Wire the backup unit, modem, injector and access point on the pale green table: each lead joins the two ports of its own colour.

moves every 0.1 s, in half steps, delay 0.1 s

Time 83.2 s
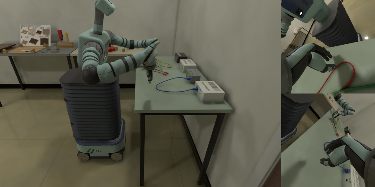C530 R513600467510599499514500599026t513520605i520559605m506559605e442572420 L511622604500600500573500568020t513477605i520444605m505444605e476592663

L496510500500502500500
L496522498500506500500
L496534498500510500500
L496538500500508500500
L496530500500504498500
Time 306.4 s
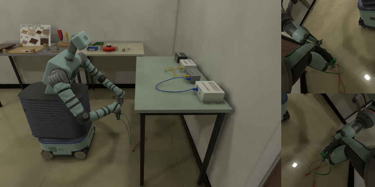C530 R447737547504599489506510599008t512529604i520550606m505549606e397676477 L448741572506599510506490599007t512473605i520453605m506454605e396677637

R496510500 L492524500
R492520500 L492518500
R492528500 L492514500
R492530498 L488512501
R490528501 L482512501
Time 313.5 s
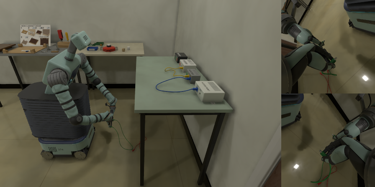C530 R427761548504599490505510599008t512529605i520550606m505549606e381685481 L428761573506599511506489599008t513473605i520452605m505454605e382684637

R550462497 L548462497
R554460497 L552458497
R552460497 L552458499
R544464498 L544464498
R536470498 L536470498
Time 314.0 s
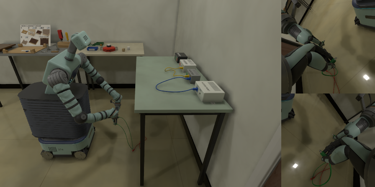C530 R440752548504599490505510599008t512529605i520550606m505549606e390681481 L442752573506599511506489599008t513473605i520452605m505454605e391680636

R522478499 L522478499
R512484499 L510484499
R506480500 L506480500
R506470500 L506470500e504498500
R508458500 L506458500
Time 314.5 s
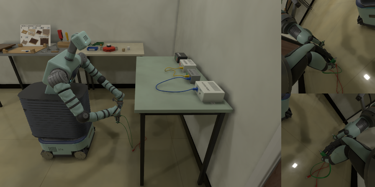C530 R445746547504599490505510599008t512529605i520550606m505549606e394679481 L447746572506599511506489599008t513473605i520452605m505454605e396677635

R508452500 L508452500
R506460500 L508460500
R504474500 L504474500
R500484506 L500486506
R497492512 L497494514
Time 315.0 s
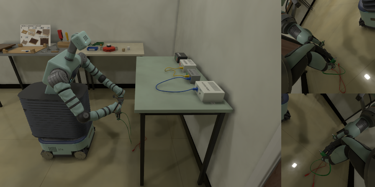C530 R447737547504599490505510599008t512529605i520550606m505549606e397676478 L449737572506599510506489599008t513473605i520452605m505454605e397676637

R495496526 L493496526
R494498534 L494496534
R494496530 L494498530
R495496524 L495498522
R497500514 L497500512
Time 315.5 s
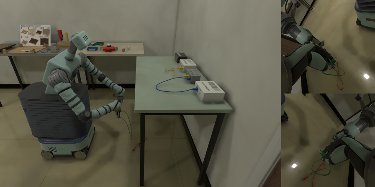C530 R446737555504599489505510599008t512529605i520550606m505549606e398677482 L448737579506599510506489599008t513473605i520452605m505454605e395675643

R496506504 L496506506
R494518500 L494516502
R490528499 L492528498
R490534499 L490536499
R490536501 L490536501
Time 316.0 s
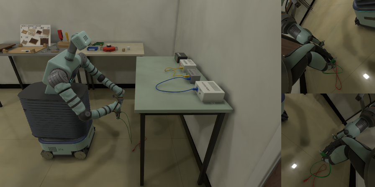C530 R445743556504599489505510599008t512529605i520550606m505549606e397678485 L447743581506599511506489599008t513473605i520452605m505454605e393676643

R492526500 L492526500
R494514500 L494514500
R490508501 L492508500
R486508501 L486506499
R476512501 L476512499
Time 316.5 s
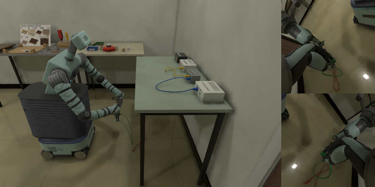C530 R443749556504599489505510599008t512529605i520550606m505549606e395680487 L444749581506599511506489599008t513473605i520452605m505454605e392678640

R466518502 L466518502
R460522502 L460524502
R456526500 L456526502
R456528500 L456526502
R456528502 L456526502
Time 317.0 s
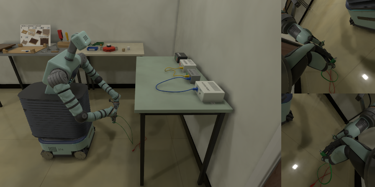C530 R433756556504599489505510599008t512529605i520550606m505549606e389683486 L435756581506599511506489599008t513473605i520452605m505454605e385681642

R458526502 L456526502
R460522502 L462524502
R470516502 L472518502
R480510501 L478510501
R486506501 L486506501
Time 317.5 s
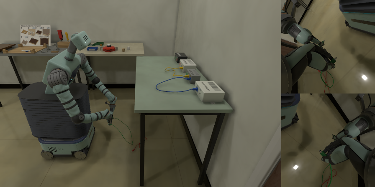C530 R423763557504599490505510599008t512529605i520550606m505549606e382686486 L425763582506599511506489599008t513473605i520452605m505454605e378683643

R488506499 L488506501
R482514499 L482514501
R474522501 L474522501
R466526502 L466526500
R462530502 L462530500
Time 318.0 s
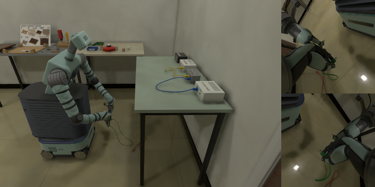C530 R418768557504599490505510599008t512529605i520550606m505549606e379687487 L419768582506599511506489599008t513473605i520452605m505454605e374685642

R460532502 L462532502
R460532502 L462532502
R460532502 L460532502
R462532500 L462532500
R468526500 L466526502
